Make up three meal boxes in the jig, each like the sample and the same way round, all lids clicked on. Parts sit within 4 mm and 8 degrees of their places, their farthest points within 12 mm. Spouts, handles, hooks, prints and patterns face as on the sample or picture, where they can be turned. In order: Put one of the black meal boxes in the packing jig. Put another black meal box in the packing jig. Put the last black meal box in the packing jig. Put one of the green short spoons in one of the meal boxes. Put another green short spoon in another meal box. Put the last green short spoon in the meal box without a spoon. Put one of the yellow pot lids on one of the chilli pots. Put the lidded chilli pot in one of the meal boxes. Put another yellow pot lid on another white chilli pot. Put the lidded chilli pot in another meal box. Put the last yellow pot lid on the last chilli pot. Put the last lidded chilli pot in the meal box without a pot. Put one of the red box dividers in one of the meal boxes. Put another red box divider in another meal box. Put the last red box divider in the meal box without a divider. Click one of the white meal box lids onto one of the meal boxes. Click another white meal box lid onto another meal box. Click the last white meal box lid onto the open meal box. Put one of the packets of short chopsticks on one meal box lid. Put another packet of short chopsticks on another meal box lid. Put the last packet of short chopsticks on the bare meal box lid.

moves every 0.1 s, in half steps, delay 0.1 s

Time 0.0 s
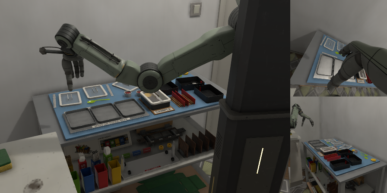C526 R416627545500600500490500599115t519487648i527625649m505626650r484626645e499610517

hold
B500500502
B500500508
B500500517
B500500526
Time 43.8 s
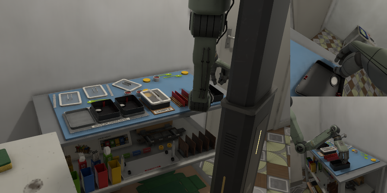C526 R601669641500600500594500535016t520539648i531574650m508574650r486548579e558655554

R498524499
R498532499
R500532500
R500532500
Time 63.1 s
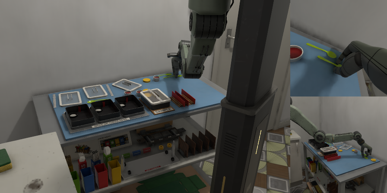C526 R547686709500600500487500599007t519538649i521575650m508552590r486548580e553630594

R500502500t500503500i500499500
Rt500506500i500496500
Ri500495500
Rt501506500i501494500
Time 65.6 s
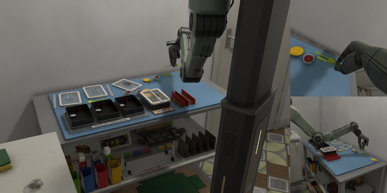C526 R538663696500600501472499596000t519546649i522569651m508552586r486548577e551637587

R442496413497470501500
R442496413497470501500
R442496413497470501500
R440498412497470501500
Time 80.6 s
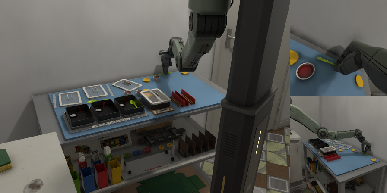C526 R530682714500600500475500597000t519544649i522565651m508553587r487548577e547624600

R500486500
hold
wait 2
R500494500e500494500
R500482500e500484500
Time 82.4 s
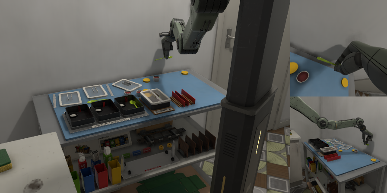C526 R530653714500600500475500597000t519544649i522565651m508553587r487548577e547598600

R500460500e500460500
R501462498e500460500
R500458500e500458500
R500458500e500458500
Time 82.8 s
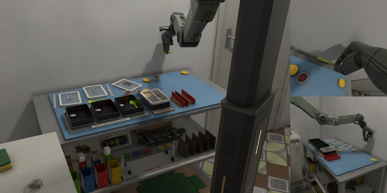C526 R530645714500600500475500597000t519544649i522565651m508553587r487548577e547591600

R500460500e500458500
R500464500e500458500
R500470500e500460500
R500480500e500472500
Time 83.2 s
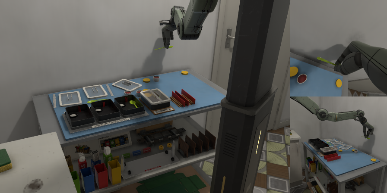C526 R530636714500600500475500597000t519544649i522565651m508553587r487548577e547579600

hold
hold
hold
hold
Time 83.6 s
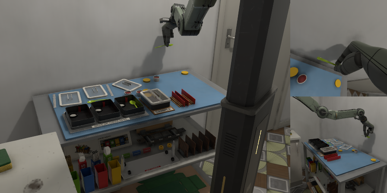C526 R530634714500600500475500597000t519544649i522565651m508553587r487548577e547578600

R498498496
R487502483500496500500
R473506466500492500500
R455510446500490500500
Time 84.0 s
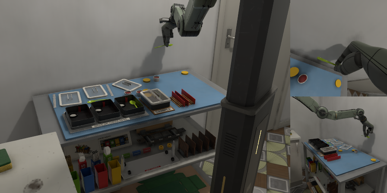C526 R529634713500600500474500596000t519544649i522565651m508553587r487548577e547580599

R442514429500486500500
R435518421500482500500
R433518417498482499500
R432518419497482501500
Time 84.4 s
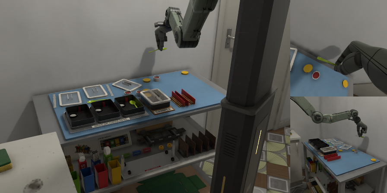C526 R516638696500600501462499593000t519544649i522565651m508553587r487548577e542593583

R432518419499482502500
R433518417499482502500
R433518417497482501500
R433518417498482499500
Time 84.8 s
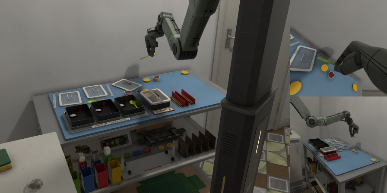C526 R503641680500600501452499588000t519544649i522565651m508553587r487548577e540600573

R432518419500482500500
R432518419499482502500
R432516419497482501500
R432516419497482501500
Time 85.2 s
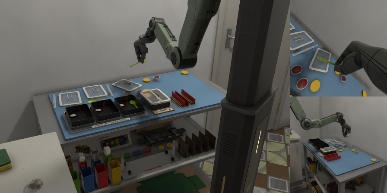C526 R486646660500600501439500579000t519544649i522565651m508553587r487548577e537607558

R432518419499482502500
R434518418499482502500
R434516418499482502500
R433518420497482501500
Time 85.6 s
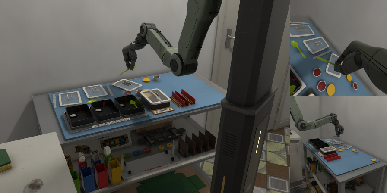C526 R473649644500600501430500571000t519544649i522565651m508553587r487548577e536609551

R433518420498482499500
R433518420500482500500
R433518417499482502500
R433516417499482502500
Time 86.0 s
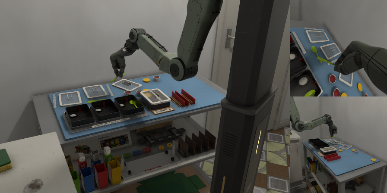C526 R458653626501600501421500561000t519544649i522565651m508553587r487548577e535611543

R433516420499482502500
R433518420499482502500
R432518419499482502500
R433516420499482502500
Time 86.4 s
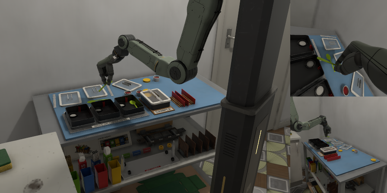C526 R443657608500600501413500550000t519544649i522565651m508553587r487548577e534611539

R433516420497482501500
R433518420497482501500
R433520420499484502500
R439530425499484502500
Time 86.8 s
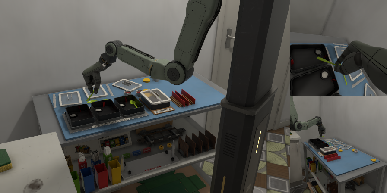C526 R426661587501600500407501536000t519544649i522565651m508553587r487548577e528611536

R447538437499486502500
R466542459499490502500
R485540482
R496524495
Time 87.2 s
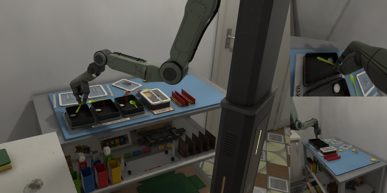C526 R417668576501600500404501527000t519544649i522565651m508553587r487548577e524610535

hold
hold
hold
hold
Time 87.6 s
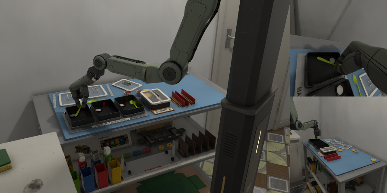C526 R416671575500600500404500527000t519544649i522565651m508553587r487548577e524610535

R501512503498502499500
R502522504497502501500
R501526503497502501500
R500528500
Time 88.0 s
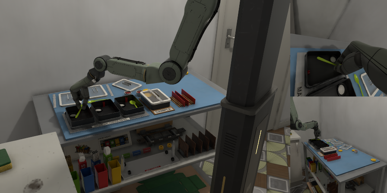C526 R416675575500600498404500528000t519544649i522565651m508553587r487548577e524610535

R500526500
R500526500
R500524500
R500522500
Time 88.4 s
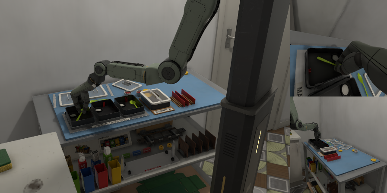C526 R416681575500600498404501529000t519544649i522565651m508553587r487548577e523609536

R502514501
hold
hold
R501500498
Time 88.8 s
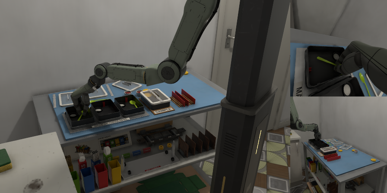C526 R416683575500600498404501529000t519544649i522565651m508553587r487548577e523609536

Rt501503499i501498499
Rt500501500i500499500
Rt500499500i500501500
hold
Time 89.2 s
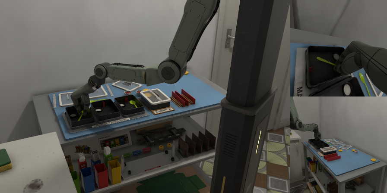C526 R416683575500600498404501529000t519542650i522564651m508553587r487548577e523609536

Ri499503500
Rt500500499i499504501
Rt500498500i498511502
Rt500495499i498513499m500500501r500500501
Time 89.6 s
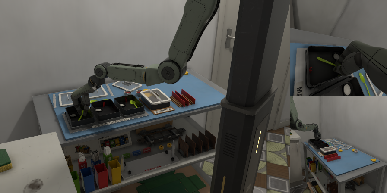C526 R416683575500600498404501529000t519541649i522565651m508553587r487548577e523609536

Ri498513500m500500502r500500502
Rt500498499
Rt500501500i500501499m500500502
Rt500501500r500500501
Ri500500499
hold
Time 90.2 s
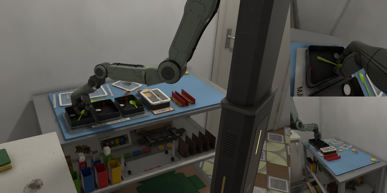C526 R416683575500600498404501529005t519539649i521574650m508553589r487548579e523609536

Rt500502500i500499500m500500499r500500499
Rm500500498
Rt500501500r500500498
R500498500t500499500i500501500m500500501r500500501
R498482496501498503500i500500501
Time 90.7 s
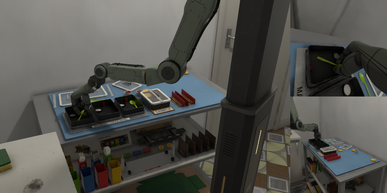C526 R416683575500600498404501529003t520541648i521573650m508553588r487548578e523609536

R492470491501494505500t500501500
R477476475505488515500t500504500i500496500
R467492462508482523500i501494499
R472506465507482520500t500501500i501496499
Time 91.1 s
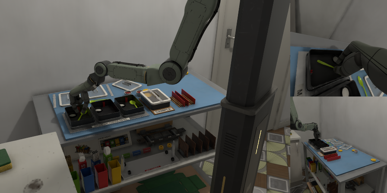C526 R413679573494600500403495524002t520541648i521573651m508553589r487548580e524610535

R482516476504488514500t500504498i501493498m500500498r500500498
R494518487500494507500t500501500i500499500m499500500r500500501
R508516493t500503499i500498499r500500499
R516508496499500497500t501506499i501496499m500500497r500501497
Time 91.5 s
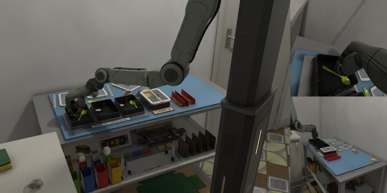C526 R409681567483599502402483514000t520545648i522566649m508553589r487548579e526610533

R522502494499500495500t501510497i502491497r500500496
R524500495500500493500m501500496r500500496
R524502498500500493500t499496502i499505502m500500503r500499503
R523500500500500493500t500497501i499504501r500500504
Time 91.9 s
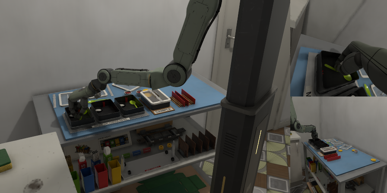C526 R413682566487599502402487514000t520549647i523563648m508553585r487549576e528611532

R521500500500500493500t500499500i499501500m500500501r500500501
R518500501499500495500t500498501i500501501m500500501r500500502
R513498501499500495500i500501501m500500501r500500501
R505490503
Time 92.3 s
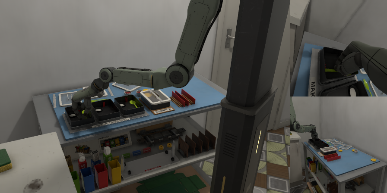C526 R418682566492600501401491514000t520546648i522566649m508553588r487548578e531612531

R496480507
R488482521
R484494535
R481500540501500503500
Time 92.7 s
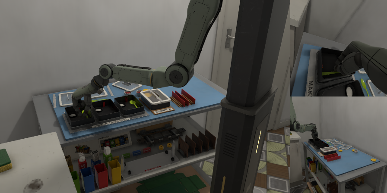C526 R418679568493600501401493514000t519544649i522568650m508553589r487548580e529611532

R480500542
R482500538
R488502532
R492506518
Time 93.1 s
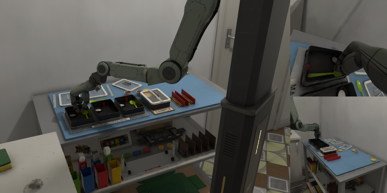C526 R414679577492600501401492514000t519544649i522568650m508553589r487548580e524609537

R498510508
hold
R500500500
R501490498
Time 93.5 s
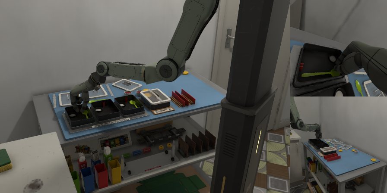C526 R413681580492600501401492514000t519544649i522568650m508553589r487548580e522608539

R500482500
R500476500
R500470500
R500468500
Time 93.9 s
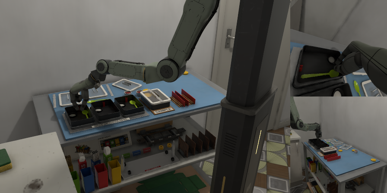C526 R413677580492600502401492514000t519544649i522568650m508553589r487548580e523609538

R500470500
R500484500
R500496500
hold
